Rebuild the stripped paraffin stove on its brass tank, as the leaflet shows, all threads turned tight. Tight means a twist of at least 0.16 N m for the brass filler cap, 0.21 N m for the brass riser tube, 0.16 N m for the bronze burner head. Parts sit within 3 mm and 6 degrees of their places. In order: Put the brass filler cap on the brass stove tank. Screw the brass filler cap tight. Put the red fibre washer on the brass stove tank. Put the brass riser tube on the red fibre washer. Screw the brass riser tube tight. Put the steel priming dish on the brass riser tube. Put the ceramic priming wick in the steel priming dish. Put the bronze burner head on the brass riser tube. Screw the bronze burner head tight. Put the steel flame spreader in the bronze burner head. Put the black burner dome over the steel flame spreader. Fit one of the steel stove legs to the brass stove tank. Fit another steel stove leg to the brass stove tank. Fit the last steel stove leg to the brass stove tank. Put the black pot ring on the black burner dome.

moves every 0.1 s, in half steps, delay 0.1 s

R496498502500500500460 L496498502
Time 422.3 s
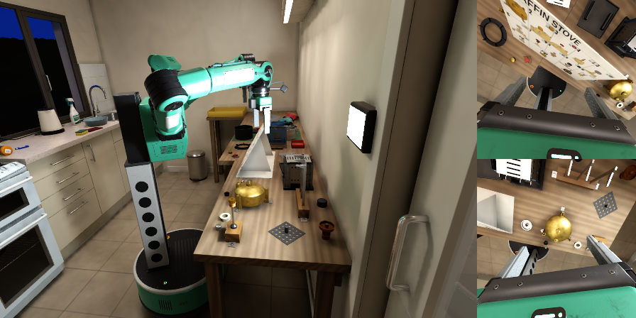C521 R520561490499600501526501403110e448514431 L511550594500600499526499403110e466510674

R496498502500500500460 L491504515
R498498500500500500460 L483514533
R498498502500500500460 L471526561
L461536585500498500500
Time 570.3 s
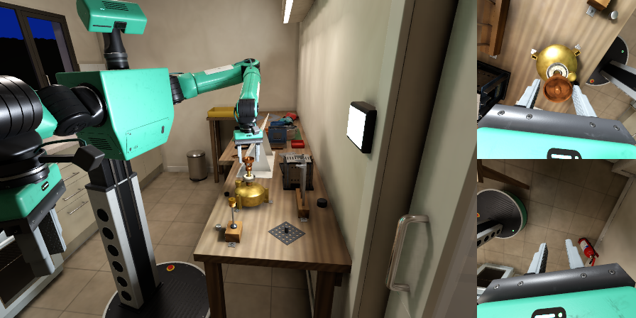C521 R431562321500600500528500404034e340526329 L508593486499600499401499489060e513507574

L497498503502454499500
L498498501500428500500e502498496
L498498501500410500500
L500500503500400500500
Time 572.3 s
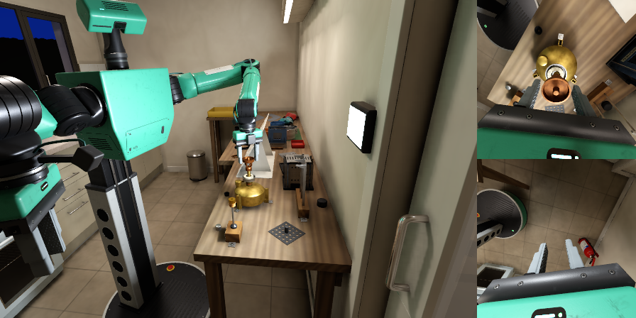C521 R431562321500600500528500404034e340525329 L507593486499600499585501552060e513507574

L500498503500398500500
L498500504501396502500e500500497
L500498503500396500500
L498498501502404499500
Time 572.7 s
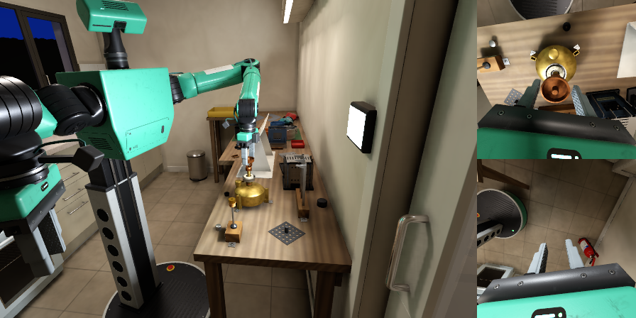C521 R431562321500600500528500404034e340525329 L507593486499600499534501594060e513507574

L497498503500416500500
L498498504500442500500e500496494
L500498503500474500500
hold
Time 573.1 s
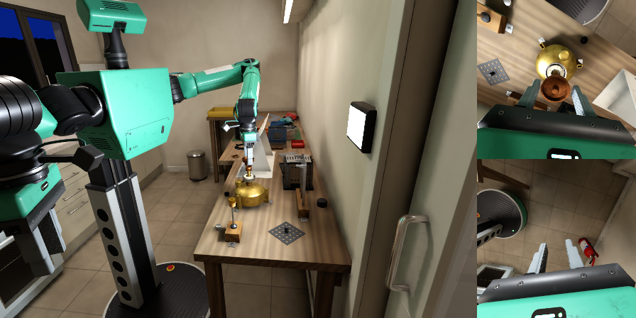C521 R431562321500600500528500404034e340525329 L507593486500600499481501598060e513506574

hold
L498500504500500500500
hold
hold
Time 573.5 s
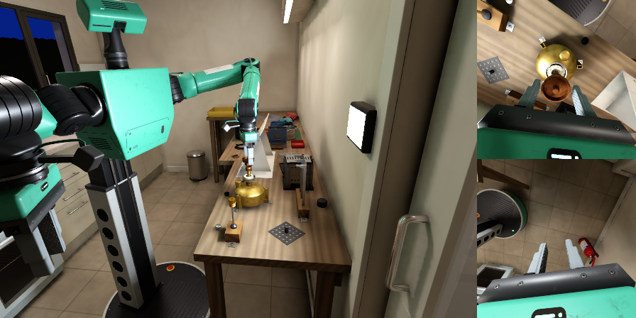C521 R431562321500600500528500404034e340525329 L507593486499600500481500598060e513507574

hold
L498498501500500500460
L498498501500500500460
L498498501500500500460
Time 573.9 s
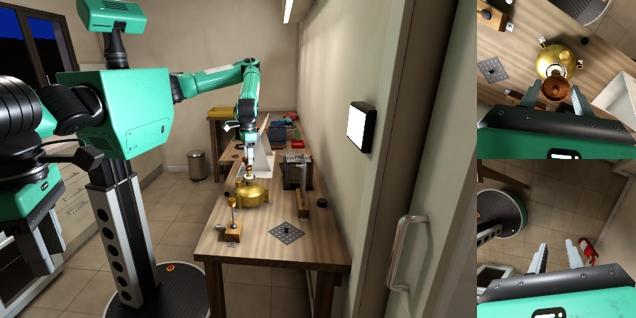C521 R431562320500600500528500404034e340525329 L507593486499600500481500598050e513507574

L497500505500500500490
L498500504500506500490
L498500504500532500490
L498500504500564500500
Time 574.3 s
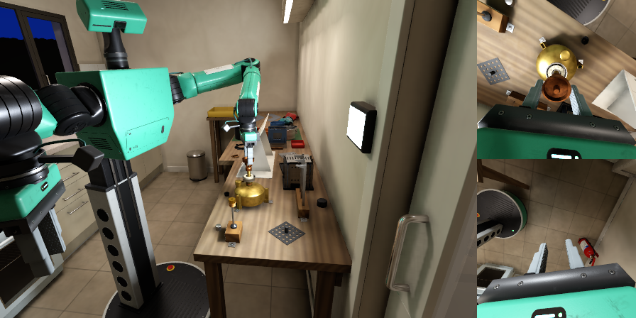C521 R431562321500600500528500404034e340525329 L507593486500600499491501600050e513507574

L498500504500588500500
L497500505500604500500e501498502
L498500507500610500500
L498500507500612500500
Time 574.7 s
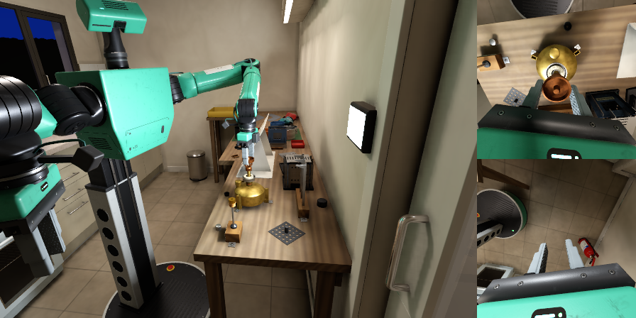C521 R431562320500600500528500404034e340525329 L507593486500600500559500580050e514507574

L498500507498612501500e500500503
L498500507498612501500
L498500507498612501500
L498500507498612501500e500500503
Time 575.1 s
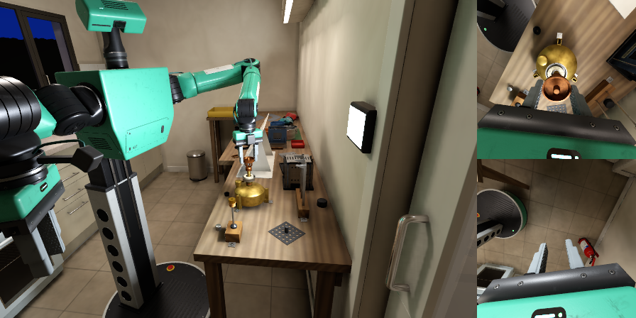C521 R431562320500600500528500404034e340525329 L507593486500600499599500510050e514507574

L499500508500612500500
L501500507500612500500
L501500507500612500500e500498497
L501500507500612500500
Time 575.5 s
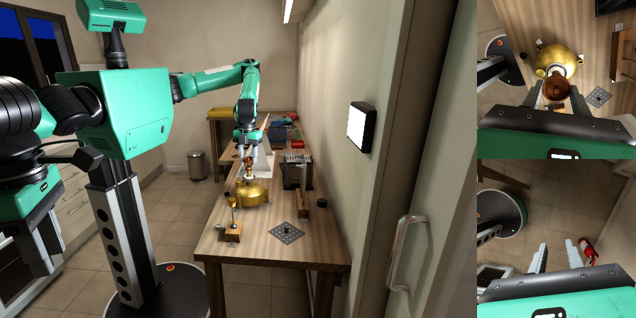C521 R431562320500600500528500404034e340525329 L507593486499600499574500433050e513507574

L501500507500610500500
L501500507500610500500e502498499
L502500506500612500500
L502500506499612498500
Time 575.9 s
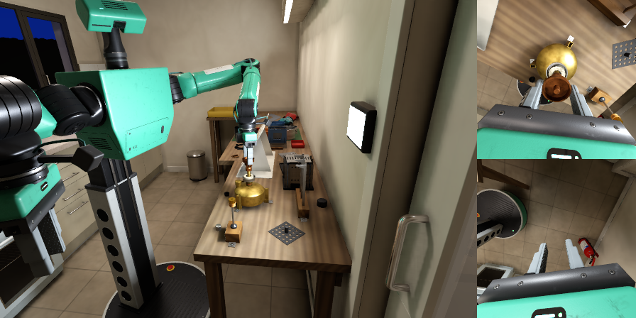C521 R431562320500600500528500404034e340525329 L507593486499600500501500400050e514507574

L502500506499612498500e500500497
L502500506499614498500
L501500504499614498500
L500500506500612500500e502500499
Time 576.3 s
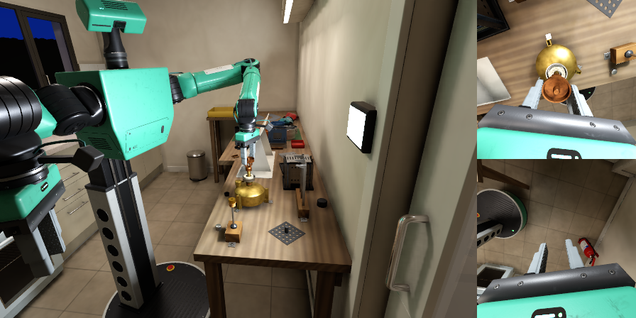C521 R431562320500600500528500404034e340525329 L507593486499600499428499430050e513508574

L500500506500602500500
L501498504500586500500
L501498504499556498500e499494496
L501498504499532498500
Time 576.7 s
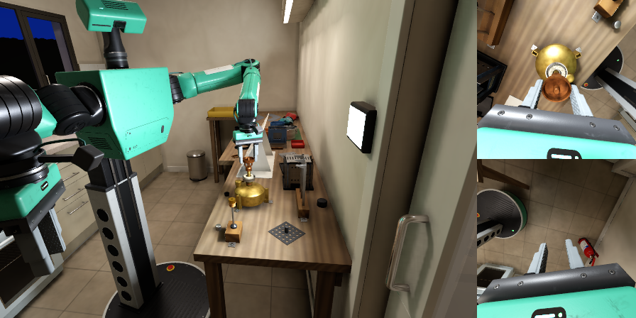C521 R431562321500600500528500404034e340525329 L507593486499600499402499482051e513507574

hold
hold
hold
L501498502502502499510
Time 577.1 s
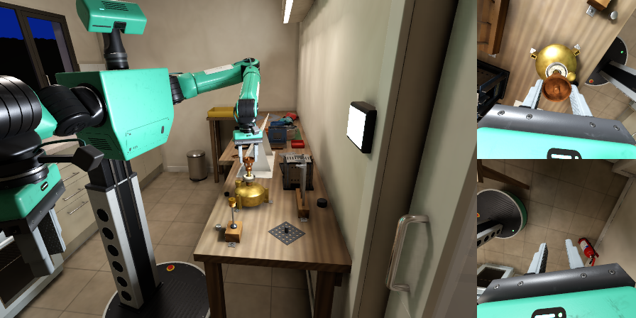C521 R431562321500600500528500404034e340526329 L507593486499600499401499488050e513507574

hold
hold
hold
L497500503500488500500
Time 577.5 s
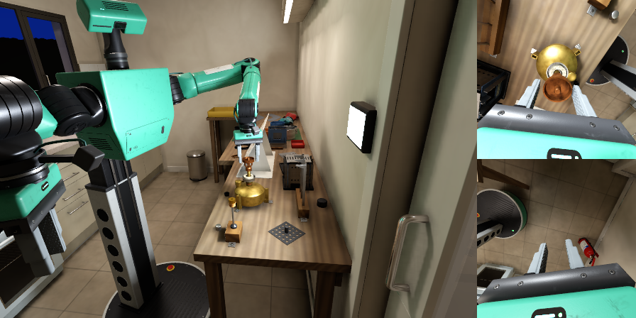C521 R431562321500600500528500404034e340526329 L507593486499600500401499488060e513506573

L497500503500464500500
L497498503500442500500
L500498503500428500500
L500500503500422500500e501502502
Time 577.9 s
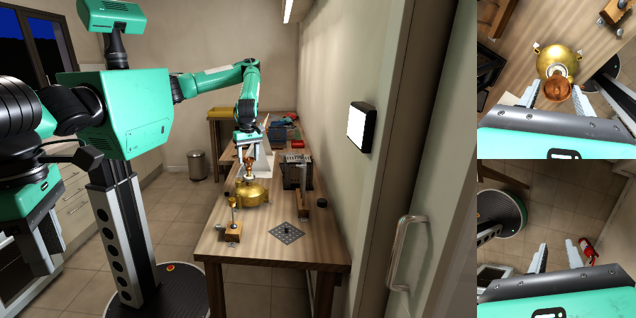C521 R431562321500600500528500404034e340526329 L507593486499600500409499458060e514507573

L500500503499418498500
L498498504499422498500
L497498503500434500500e500498497
L498498501500454500500
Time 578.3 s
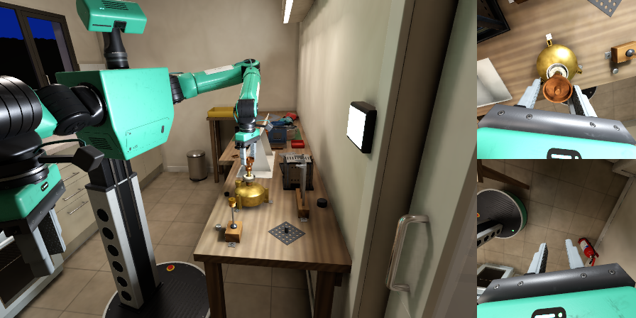C521 R431562321500600500528500404034e340525329 L507593487500600499447499415060e513508574

L500498503500478500500
hold
hold
hold
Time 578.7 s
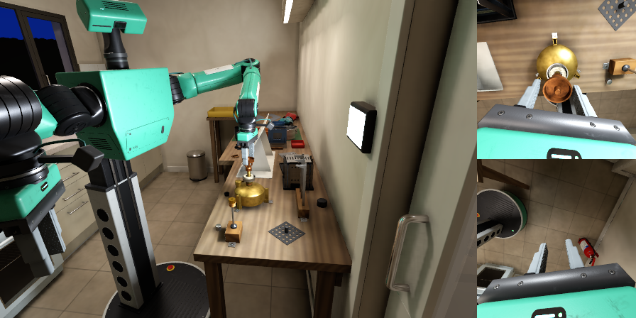C521 R431562321500600500528500404034e340526329 L507593486499600500461499408060e513507574

L498500501500500500460
L498500501500500500460
L500498503500500500460
L500498506500500500490
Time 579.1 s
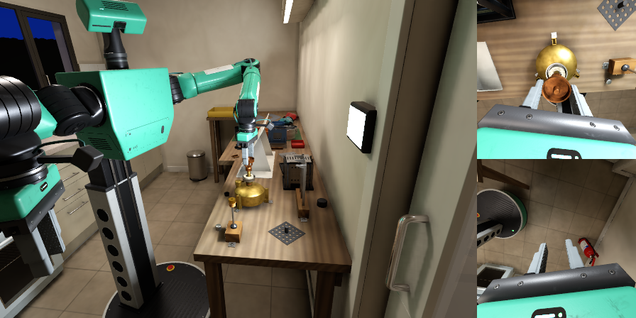C521 R431562320500600500528500404034e340526329 L507593486499600499461499408049e514507574

L500498506500518500490
L500498503500548500490
L498498504500580500500e502496493
L498500504499602498500
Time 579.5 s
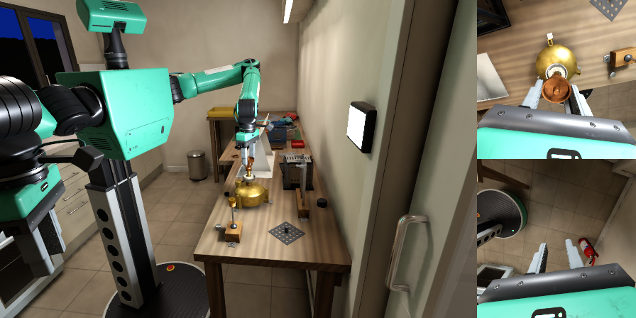C521 R431562321500600500528500404034e340525329 L507593486499600500434499425050e514507574

L498500504499604498500
L498500504500594500500
L498498504500570500500e500496494
L500498503500542500500
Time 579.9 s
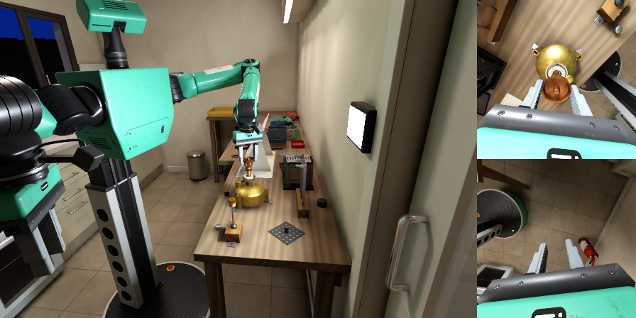C521 R431562321500600500528500404034e340525329 L507593486499600499402499478051e514507574

L498498501500522500500
L498498501499510498500
hold
hold
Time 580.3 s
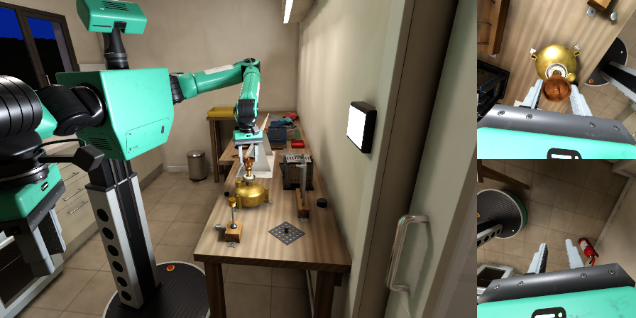C521 R431562321500600500528500404034e340526329 L507593486499600499401499487050e513507574

L500498503502502499510
hold
L500500503500502500500
hold
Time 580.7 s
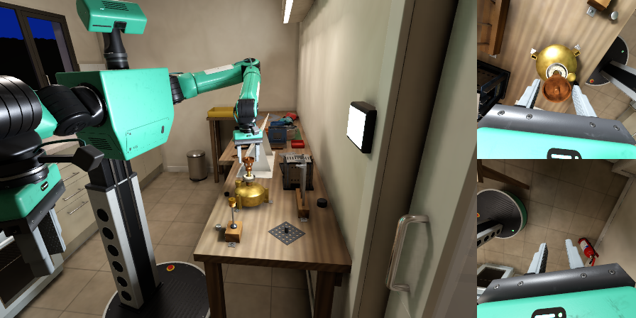C521 R431562320500600500528500404034e340526329 L507593486499600500401499488060e514507573

L498496504
L497476503
L497458500
L492454494500498500500
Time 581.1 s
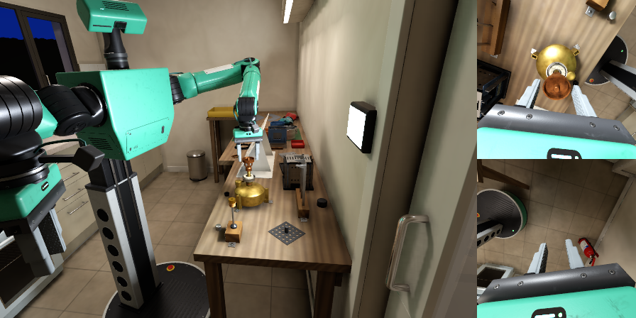C521 R431562321500600500528500404034e340526329 L507589486499600500401499489060e513505574

L487460485500496500500
L481472474500492500500
L476484466500488500500e512484458
L472496458500482500500e514486446
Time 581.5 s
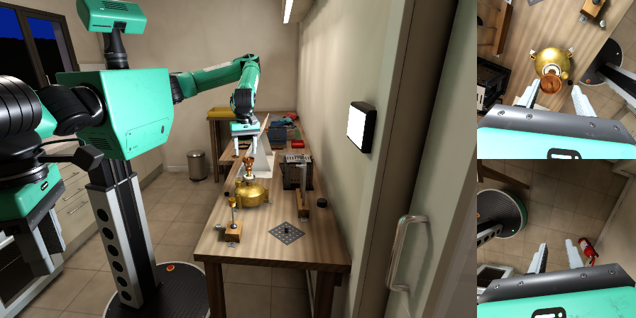C521 R431562321500600500528500404034e340525329 L503583480499600500401499483060e514501569

L465506451499476498500
L455524439499468498500
L448544428500462500500
L447564424500460500500e521530389
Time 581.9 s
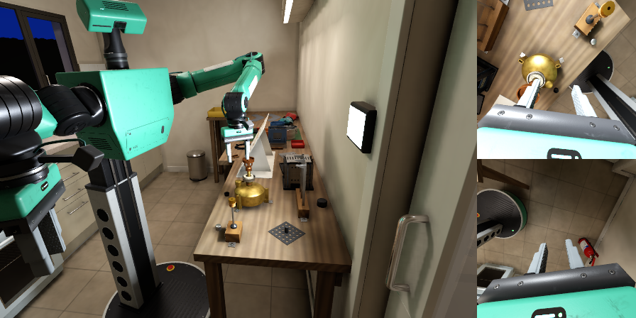C521 R431562321500600500528500404034e340526329 L494588467500600500408500461060e518502551

L450576427500462500500e514542388
L451582431497462500500e506554391
L452584433497462500500
L454582434497466500500
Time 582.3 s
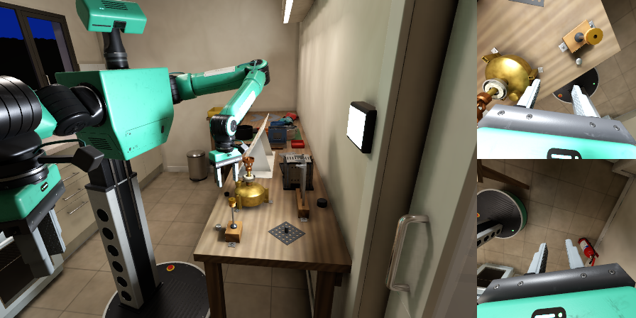C521 R431562320500600500528500404034e340525329 L484605450500600500423500436060e520513527

L456580440500472500500
L465570454500482500500
L475556468497490500500
L487538485
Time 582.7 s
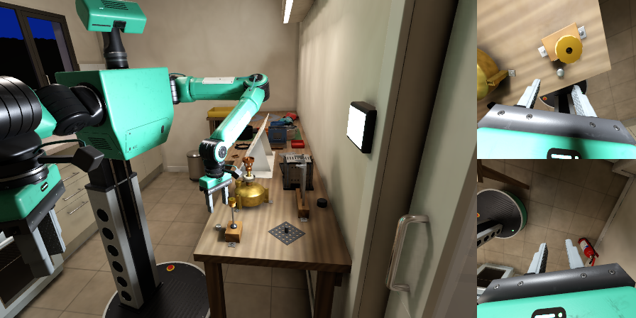C521 R431562320500600500528500404034e340525329 L477621439500600500434500425060e518525512

L495524497
L498512501
hold
hold
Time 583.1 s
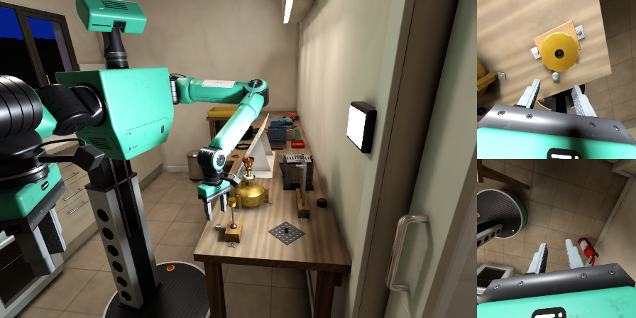C521 R431562321500600500528500404034e340525329 L476625439500600500434500425060e517528511

hold
hold
hold
L501520504500500500473
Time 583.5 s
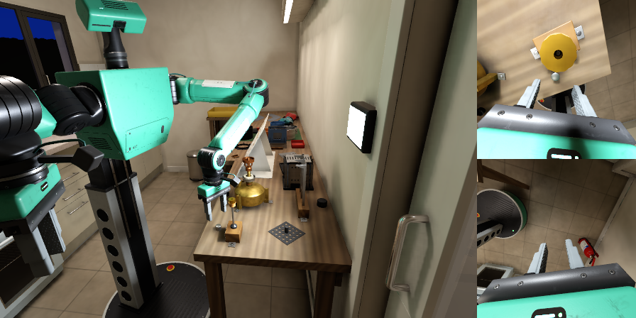C521 R431562321500600500528500404034e340525329 L476625438500600499434500425060e517528511

L501542504
L501552504e493530485
L501550504
L500536503
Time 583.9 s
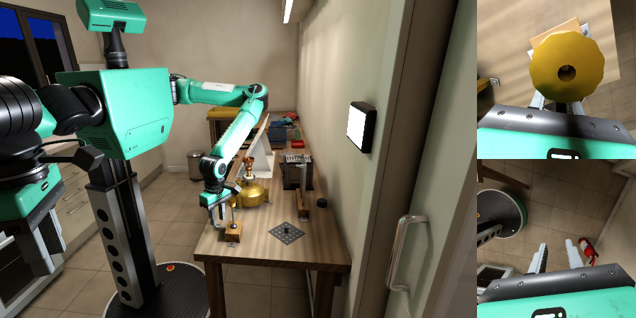C521 R431562321500600500528500404034e340525329 L477635439500600500434500425033e516534509

L498522504
L500510503
hold
hold
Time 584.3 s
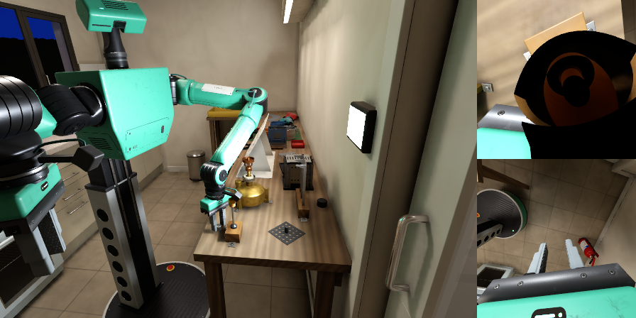C521 R431562321500600500528500404034e340525329 L477638439500600500434500425033e516536509

hold
L497498503500500500467
hold
hold
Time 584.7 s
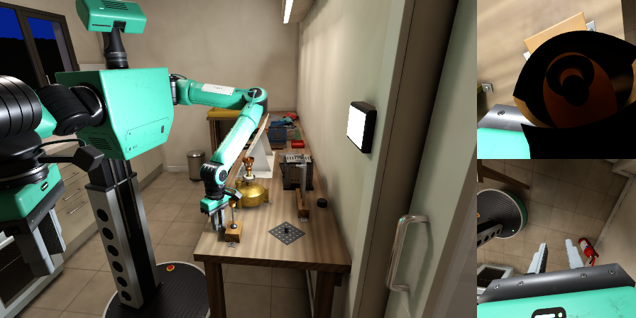C521 R431562321500600500528500404034e340525329 L477638439500600500434500425020e516536509

hold
L500484503
L500460503
L504444507
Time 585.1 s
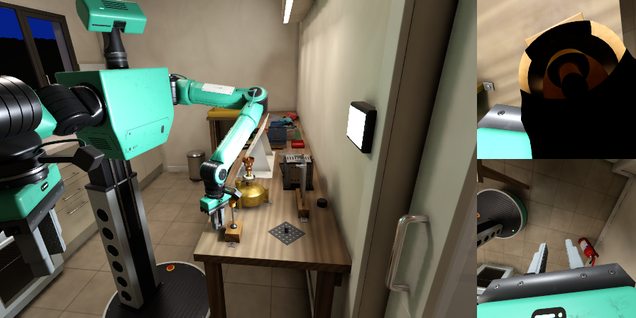C521 R431562321500600500528500404034e340525329 L477635439500600500434500425020e516534509

L507440515
L514438525
L520434535
L530426550500502500500
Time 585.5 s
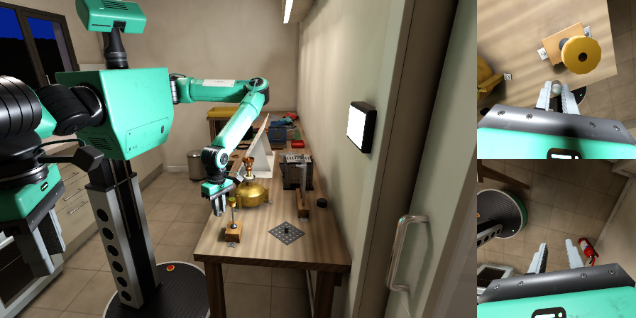C521 R431562321500600500528500404034e340525329 L480621443500600499434500425020e519524517

L539412564
L544400573502502499500
L545396577502502499500e498424602
L548398577500504500500e489430607
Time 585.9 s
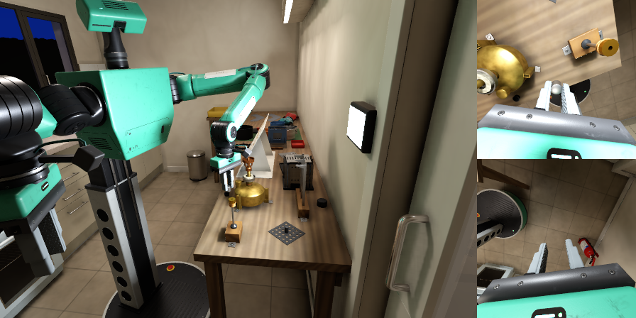C521 R431562321500600500528500404034e340526329 L489601458501600499433500426020e520509538

L551402580
L551412580503502500500
L551428580503502500500
L546446574
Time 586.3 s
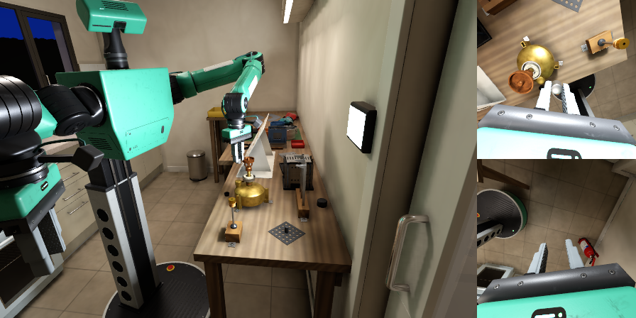C521 R431562321500600500528500404034e340526329 L500582475500600499431500428020e515499562

L541460565500502500500e473488576
L532480549
L519504531
L509520516
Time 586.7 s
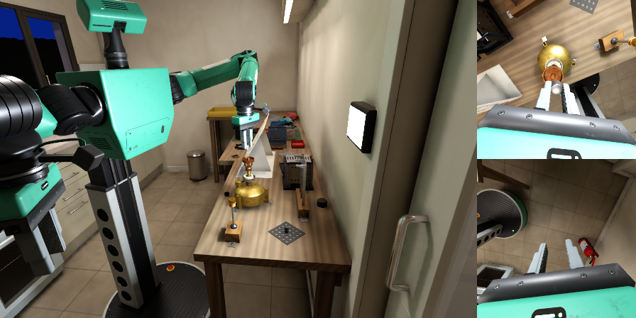C521 R431562321500600500528500404034e340525329 L507578485500600499430499428020e511498575

L504524507
L500518503
hold
hold
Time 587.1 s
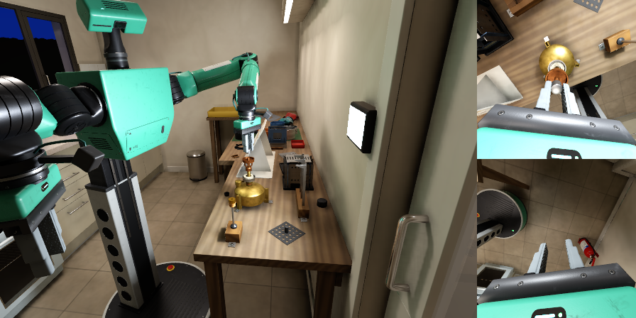C521 R431562320500600500528500404034e340525329 L507581486500600500430500428020e511500575

L498498504
hold
L500506503
L497518503
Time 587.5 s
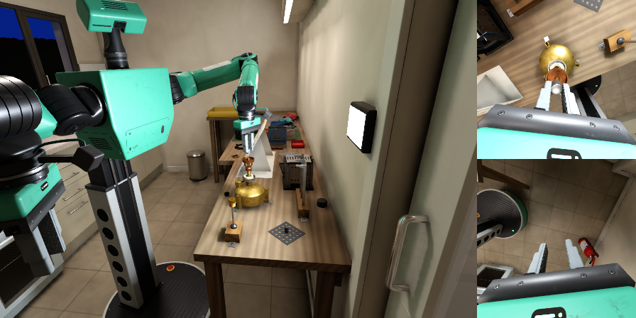C521 R431562321500600500528500404034e340525329 L507582486500600499430500428020e512501575

L497522503
L497520503
L497516503
L498514501
